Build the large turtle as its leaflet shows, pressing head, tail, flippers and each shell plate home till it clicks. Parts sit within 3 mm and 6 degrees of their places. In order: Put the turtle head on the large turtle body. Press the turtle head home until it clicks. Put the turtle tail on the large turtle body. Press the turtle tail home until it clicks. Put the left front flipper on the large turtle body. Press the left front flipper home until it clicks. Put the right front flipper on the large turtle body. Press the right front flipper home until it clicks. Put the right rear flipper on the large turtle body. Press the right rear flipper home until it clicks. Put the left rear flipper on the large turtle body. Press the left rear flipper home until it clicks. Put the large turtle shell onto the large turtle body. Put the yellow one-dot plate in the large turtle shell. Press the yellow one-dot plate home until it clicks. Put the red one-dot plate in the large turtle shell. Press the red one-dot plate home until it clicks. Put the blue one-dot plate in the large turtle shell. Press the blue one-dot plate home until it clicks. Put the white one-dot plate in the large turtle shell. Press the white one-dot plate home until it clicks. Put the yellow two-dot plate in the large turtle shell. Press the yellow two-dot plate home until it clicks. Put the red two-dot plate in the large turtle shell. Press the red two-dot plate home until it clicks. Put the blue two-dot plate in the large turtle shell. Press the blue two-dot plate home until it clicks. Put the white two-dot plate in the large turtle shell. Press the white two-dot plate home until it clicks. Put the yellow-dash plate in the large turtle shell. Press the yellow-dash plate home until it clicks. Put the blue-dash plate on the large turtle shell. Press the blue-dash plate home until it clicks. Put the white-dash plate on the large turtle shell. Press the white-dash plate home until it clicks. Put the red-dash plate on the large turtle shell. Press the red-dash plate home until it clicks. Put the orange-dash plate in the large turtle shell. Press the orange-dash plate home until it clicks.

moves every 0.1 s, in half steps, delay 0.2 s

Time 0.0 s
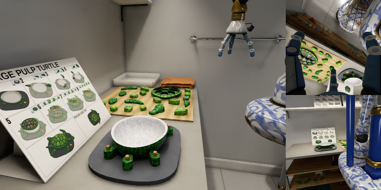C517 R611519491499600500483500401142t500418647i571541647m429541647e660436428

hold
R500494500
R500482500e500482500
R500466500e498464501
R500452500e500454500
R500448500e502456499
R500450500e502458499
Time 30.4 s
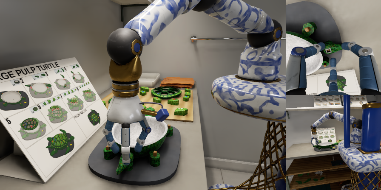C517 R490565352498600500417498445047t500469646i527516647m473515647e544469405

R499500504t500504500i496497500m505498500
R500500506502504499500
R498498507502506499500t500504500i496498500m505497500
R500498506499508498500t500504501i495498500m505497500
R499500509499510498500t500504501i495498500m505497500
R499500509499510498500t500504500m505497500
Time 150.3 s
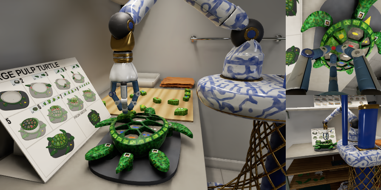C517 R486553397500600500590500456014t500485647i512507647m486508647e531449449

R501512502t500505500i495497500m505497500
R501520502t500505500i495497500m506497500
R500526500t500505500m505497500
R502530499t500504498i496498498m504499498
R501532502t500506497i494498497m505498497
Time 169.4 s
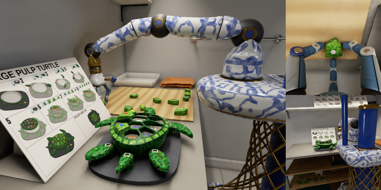C517 R445577477504600502430504429054t500465647i530517647m470517647e519489465

hold
Rt500506500i495497500m505497500
Rt500511500i490495500m510495500
Rt500503499i496498499m504498499
Rt500501500i499499500m501499500
Rt500502499i497498499m503498499
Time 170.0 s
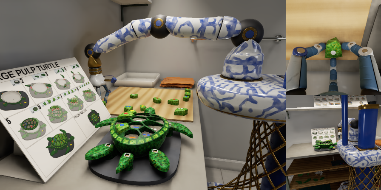C517 R445577477504600502430504429041t500472647i525515647m475514647e519489465

Rt500507499i493496498m508496498
Rt500509498i490494497m510494497
Rm509495497
R500486500
R500462500
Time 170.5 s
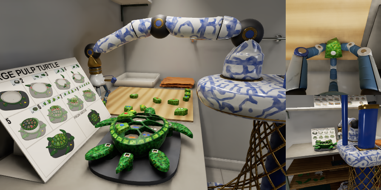C517 R445577477504600502430504429038t500473646i524514646m477513646e519489465

R500430500
R500404500500498500500
R502396499500496500500
R503404497
R510424491500498500500
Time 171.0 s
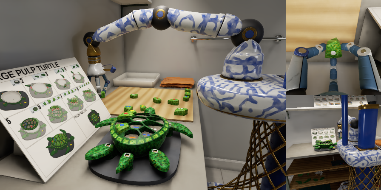C517 R445558477504600502431504428038t500473646i524514646m477514646e521477466

R520440479500498500500
R534458464500496500500e529426499
R550472446e536420495
R562486432499496498500e542418486
R572496418499496498500e543422478
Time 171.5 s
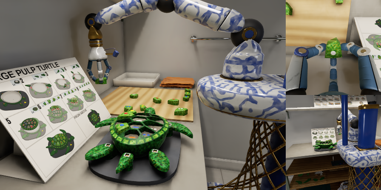C517 R452544470503600502432504427038t500473646i524514646m477514646e528459465

R579500407499494498500
R580502403499494498500
R575504400497494499500
R568506398497494499500
R562504394499494498500
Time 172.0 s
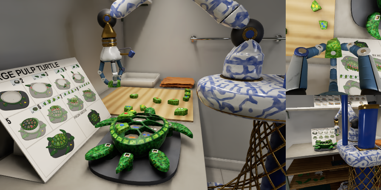C517 R472544446503600502436504423038t500473646i524514646m477514646e539441457

R557504391499496498500
R547506386500496500500
R536506383500494500500
R523506381
R509506379497496499500
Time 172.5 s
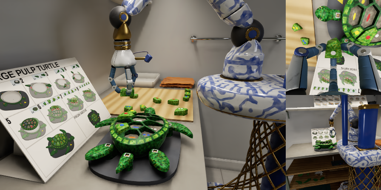C517 R486546418503600503439504420038t500473646i524514646m477513646e543435444

R493508382497496499500
R481512390498496501500
R479518416
R485528448
R494526475
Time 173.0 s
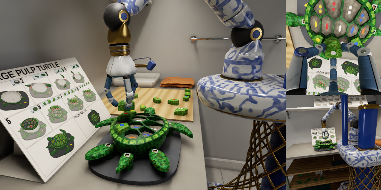C517 R485549389503600502442504419038t500473646i524514646m477514646e538443429

hold
R500502500
hold
hold
R496506501500498500500
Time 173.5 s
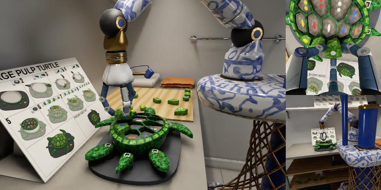C517 R484552386503600502442503419038t500473646i524514646m477514646e536446427

R494510502502496499500
R498514501
R504512499
hold
hold
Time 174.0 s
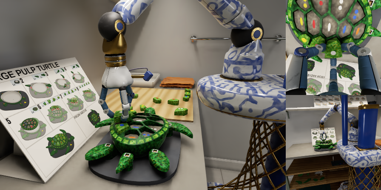C517 R484555386503600503443504418038t500473647i524514647m477514646e535447426

hold
Rt500504499i496497499m504497499
Rt500501500i499500500m501500500
Rt500499500i501500500m499500500
Rt500498500i501501500m499501500
Rt500498500i502501500m498501500
Rt500497500i502501500m497502500
Rt500497500i503501500
hold
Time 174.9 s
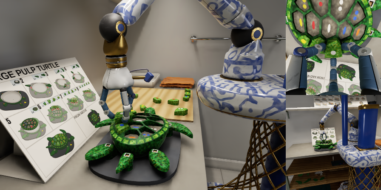C517 R484555386503600503443504418043t500471647i526515647m475515647e535447426

hold
hold
R501496502
R501486502
R500484500m499500500
hold
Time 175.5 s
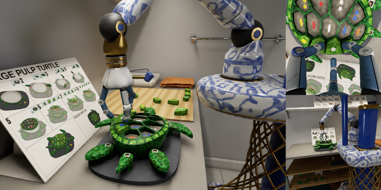C517 R484554386503600503443504418048t500468647i528516647m473516647e535447427

hold
hold
R503492501t500504500i497498500m503498500
R503488501498500501500t500506500i495497500m505497500
hold
R500500500499500503500t500506500i495497500m505497500
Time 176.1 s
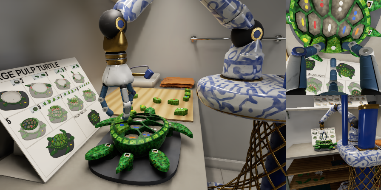C517 R484552386503600502443504418046t500470647i527516647m473515647e536445427

R500504500499500503500t500506500i495497500m505497500
Rt500506500i495497500m505497500
R502502499499500503500t500506500i495497500m505497500
R502502499t500506500i495497500m505497500
R503502501499500503500t500506500i495497500m505497500
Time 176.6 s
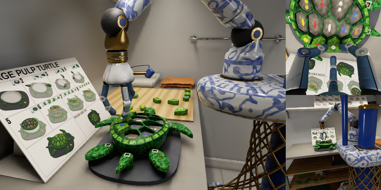C517 R484552386502600501443502418029t500479647i520511647m480511647e537445427

R501502502t500506500i495497500m505497500
R500504500t500506500i494497500m505497500
Rt500506500i494497500m505497500
R500502500t500506499i494497499m505497499
R501502502t500506499i494497499m506497499
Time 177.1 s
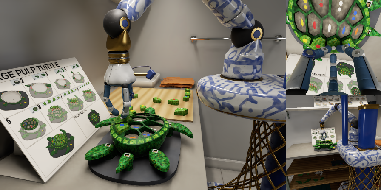C517 R484553386500600500443500418012t500488647i513507647m487507647e537444427

R501504502t500505500i495497500m505497500
R500504500i495497500m504498500
R500512500m505497500
R500520500t500505497i494496496m506496496
R500524500t500506497i493496496m507496496
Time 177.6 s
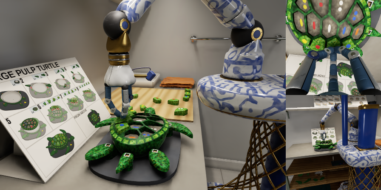C517 R484554386500600500443500418000t500493648i507505648m492505648e536445427

R500530500t500514492i483489488m518489487
R501528502t500523485i472483477m529483476
R501526502t500527481i467479470m533480469
R500506500
R498488501i469479471
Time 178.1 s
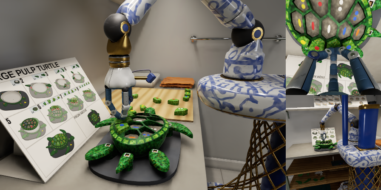C517 R484555386500600500443500418000t500496645i505505646m494505647e536446427

R500484500
hold
hold
hold
R499482504i469480471m532481470
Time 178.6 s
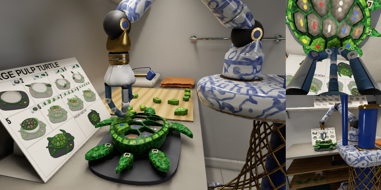C517 R484553386500600500443500418000t500496646i504505646m494504647e537445427

R502468512t500515489i479486481m522486481
R505472530t500495498i500498495m501499495
R512486549t500480501i516507500m485508500
R516502570500498500500t500481501i518510501m483510501
R521512590503498501500t500483502i516509503m485509502
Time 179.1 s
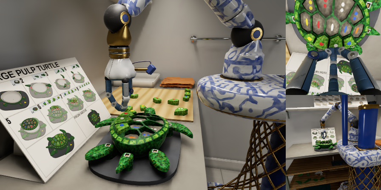C517 R485549390500600500443500418000t500493645i506504645m493504645e540440431

R521522603503498501500
R524528612504496501500t500497500i503501500
R526530618504496501500
R526530618504496501500
R527530615504496501500
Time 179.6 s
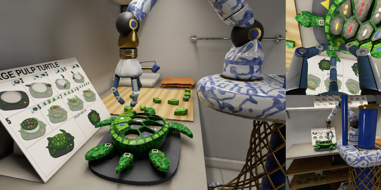C517 R490553415499600502446501416036t500474647i523513647m477513646e544435443

R525530616505496503500
R525530616505496503500
R526530613504496501500
R524530606504498501500
R519530591
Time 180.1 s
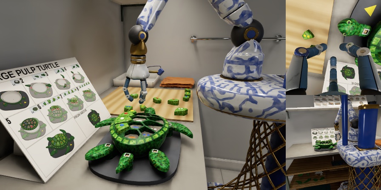C517 R496561446497600506449503414037t500474646i523513646m477513647e546434456

R515532565503498501500
R508532537
R503520516502500499500
hold
R500500500
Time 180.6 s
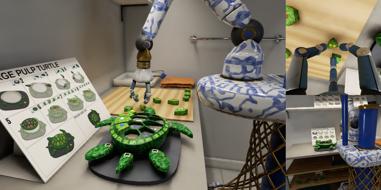C517 R499570464496600507450504414037t500474646i523513646m477513647e544438463

hold
R500502500
R500516500500498500500
R498530501
R498534501
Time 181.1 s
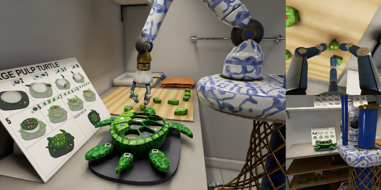C517 R499571464496600508450505414037t500474646i523513646m477513647e543439462

R500528500
R502516499
hold
hold
hold
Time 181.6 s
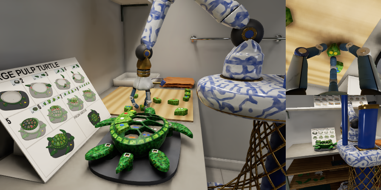C517 R499577464496600508450505413037t500474646i523513646m477513647e539442462

Rt500505500i496498500m505497500
Rt500511500i491495500m510495500
Rt500502499i497498499m503498499
Rt500506498i492496497m508496497
Rt500502499i498499499m502498499
Rt500506499i494497498m507496498
Rt500507498i493496497m508495497
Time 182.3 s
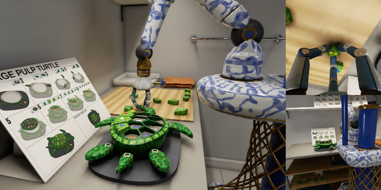C517 R499577464496600508450505413023t500480646i517510645m483510646e539442462

Ri492495497m509495496
R500488500m508495496
R500466500i494497498
R499450498500494500500
R502446493500484500500
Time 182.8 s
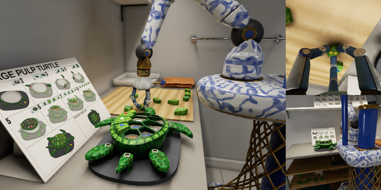C517 R499575464496600508450505413021t500481646i515509645m484510646e541440462

R503448482499476498500t500504499i497498499m505496498
R505454469499470498500
R507464456497464499500t500505498i496498498
R509470444497456499500i496498498
R511476431497448499500
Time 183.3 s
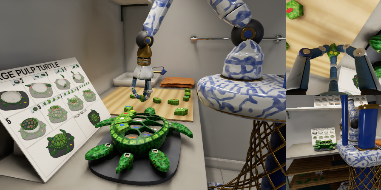C517 R500562459495600507467505406021t500481647i516509646m484510646e549432462

R514480420497438499500t500504498m505495497
R515484411497430499500
R517484408497426499500
R516484407497424499500t500506498i495497498m506495497
R516484407498424501500m507495497
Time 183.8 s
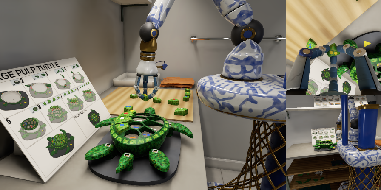C517 R504557439494600502520504402021t500481646i516509646m484509646e553429458

R515484403499424503500t500507497i494497497m507494496e493504490
R517484396499424503500
R517486398499434503500
R515492409499448503500i496498498m507494496
R512502433498468501500t500505498i499499500m506495497
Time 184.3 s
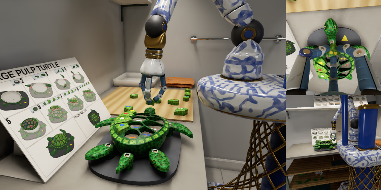C517 R508552413492600498578504437019t500482646i513508645m484509646e551430454

R507516458498486501500i500500501m505495498
R503520478
hold
Rm505494497
hold
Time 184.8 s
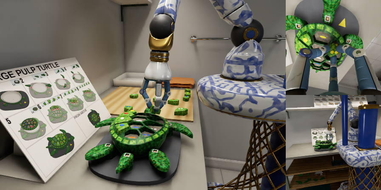C517 R511555400492600496589505454020t500482646i514508646m484510646e547432449

hold
R498500501505500488500
R498502501512500477500
R496502501514502470500
R497500499514502472500
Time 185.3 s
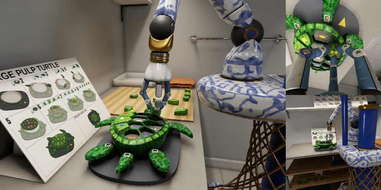C517 R511555401497600498589501454020t500482646i514508646m484510646e543436450

R497500499514502472500
R499502498512502473500
R500506500507502483500
R500510500
R497510499
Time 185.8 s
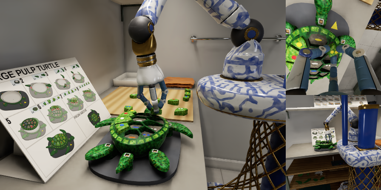C517 R511555401522597509586485451020t500482646i514508646m484510646e534445448

R495508497500500500500i501500500m505493496
R495506497
R497504499
R500502500
hold
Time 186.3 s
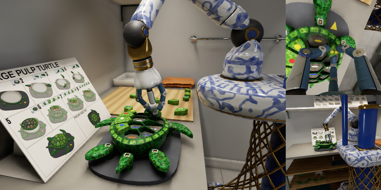C517 R510557400523597510586485451020t500482646i515508646m484509646e533447447

hold
R500500500t500504499m504495498
Rt500501499m501498499
Rt500499500m499500500
Rt500499500i501501500m499501500
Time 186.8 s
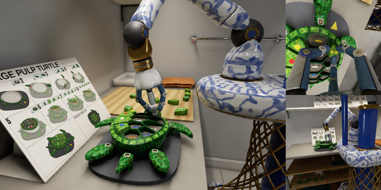C517 R510558400523597510586485451020t500481646i515508646m484510646e533447447

Rt500498500i502501500m498501500
Rt500498500i503502500m498501500
Rt500498500i503502500
Rt500498500i503502500m498501500
R500498500i503502501
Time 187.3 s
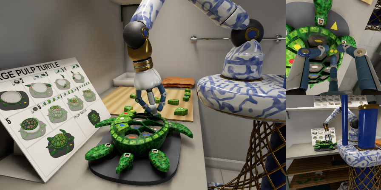C517 R510558400522597510586485451026t500478646i517510646m482511646e533447447

R500490500
R500484500t500499500m499500500
R500486500
hold
hold
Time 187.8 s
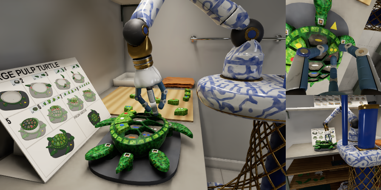C517 R510555400522597510586485451031t500477646i520512646m480512646e534446447

Rm499500500
Rt500502500i498499500m502499500
R503496501497500509500t500504500i496498500m504498500
R504490501493500517500t500504500
R507492502490500522500t500504500i496498500m504498500
R504498501490500522500t500504500i496497500m504498500
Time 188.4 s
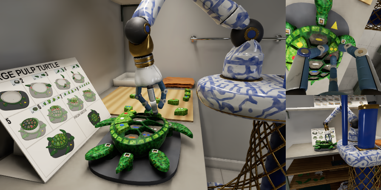C517 R510554400517598507587489451025t500480646i517510646m482510646e536443448

R504502501492500520500t500504500i496497500m504498500
R504502501491500518500t500504500i496497500m504498500
R503502501495500512500t500504500i496498500m504497500
R500502500t500504500i496498500m504497500
R499504498t500504500i495498500m504497500
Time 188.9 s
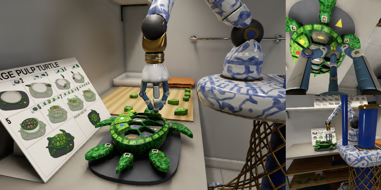C517 R511555400500600500588500452013t500485646i512507647m488507646e543436449

R500504500t500504500i495497500m504498500
R503512501t500504500i495497500m504498500
R502520499t500504500i495497500m504498500
R500524500t500504500m504498500
R501530502t500505500
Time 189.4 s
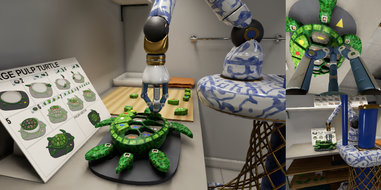C517 R511556400500600500588500452001t500490646i507504647m493504646e543436448

R501532502
R503530501t500509495i485491490m512492493
R503512501t500519488i473484479m524485482
R503494501t500527481i466480467m532480471
R504488499t500526482
